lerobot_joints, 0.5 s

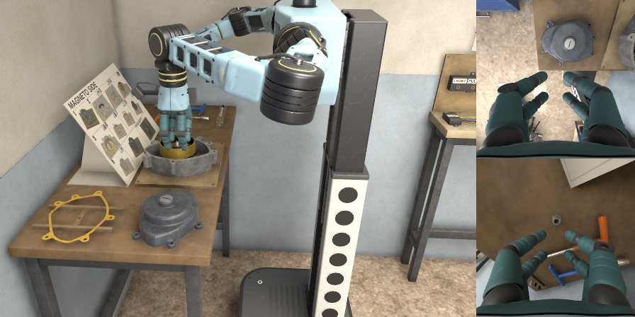R joints 74 58 -95 83 -99 76 -125, 492 -366 912, -5 -8 -100, 88 -47 -1, 26, tips 19 -21 131, 19 21 131, -19 21 131, -19 -21 131. L joints 136 88 -127 132 -83 96 -46, 344 319 1107, 0 0 -100, 0 -100 0, 23, tips 19 19 131, 19 -20 131, -19 -20 131, -19 20 131. Torso joints 794. Base. Camera 157 1164 1520, 5 -88 -47, -100 -6 0
{"right_j1.pos": 74.0, "right_j2.pos": 57.8, "right_j3.pos": -94.6, "right_j4.pos": 83.2, "right_j5.pos": -99.3, "right_j6.pos": 75.6, "right_j7.pos": -124.7, "right_grip.pos": 23, "right_thumb_x.pos": 18.7, "right_thumb_y.pos": -21.2, "right_thumb_z.pos": 131.4, "right_index_x.pos": 18.6, "right_index_y.pos": 21.2, "right_index_z.pos": 131.1, "right_middle_x.pos": -18.6, "right_middle_y.pos": 21.1, "right_middle_z.pos": 131.2, "right_ring_x.pos": -18.6, "right_ring_y.pos": -21.2, "right_ring_z.pos": 131.1, "left_j1.pos": 136.2, "left_j2.pos": 87.7, "left_j3.pos": -127.0, "left_j4.pos": 132.1, "left_j5.pos": -82.6, "left_j6.pos": 95.7, "left_j7.pos": -45.9, "left_grip.pos": 20, "left_thumb_x.pos": 18.9, "left_thumb_y.pos": 19.1, "left_thumb_z.pos": 130.5, "left_index_x.pos": 18.6, "left_index_y.pos": -19.7, "left_index_z.pos": 131.3, "left_middle_x.pos": -18.6, "left_middle_y.pos": -19.5, "left_middle_z.pos": 130.9, "left_ring_x.pos": -18.6, "left_ring_y.pos": 19.9, "left_ring_z.pos": 130.5, "t1.pos": 794.4, "forward.pos": 0.0, "left.pos": 0.0, "turn_left.pos": 0.0}

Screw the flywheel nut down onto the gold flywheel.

{"right_j1.pos": 71.2, "right_j2.pos": 55.4, "right_j3.pos": -95.8, "right_j4.pos": 79.7, "right_j5.pos": -101.1, "right_j6.pos": 70.9, "right_j7.pos": -135.4, "right_grip.pos": 23, "right_thumb_x.pos": 18.7, "right_thumb_y.pos": -21.6, "right_thumb_z.pos": 131.3, "right_index_x.pos": 18.6, "right_index_y.pos": 21.4, "right_index_z.pos": 131.4, "right_middle_x.pos": -18.6, "right_middle_y.pos": 21.2, "right_middle_z.pos": 131.2, "right_ring_x.pos": -18.6, "right_ring_y.pos": -21.0, "right_ring_z.pos": 131.2, "left_j1.pos": 136.2, "left_j2.pos": 87.8, "left_j3.pos": -127.0, "left_j4.pos": 132.2, "left_j5.pos": -82.6, "left_j6.pos": 95.8, "left_j7.pos": -45.9, "left_grip.pos": 20, "left_thumb_x.pos": 18.9, "left_thumb_y.pos": 19.2, "left_thumb_z.pos": 130.5, "left_index_x.pos": 18.6, "left_index_y.pos": -19.6, "left_index_z.pos": 131.4, "left_middle_x.pos": -18.6, "left_middle_y.pos": -19.2, "left_middle_z.pos": 130.2, "left_ring_x.pos": -18.6, "left_ring_y.pos": 20.4, "left_ring_z.pos": 130.5, "t1.pos": 794.4, "forward.pos": 0.0, "left.pos": 0.0, "turn_left.pos": 0.0}
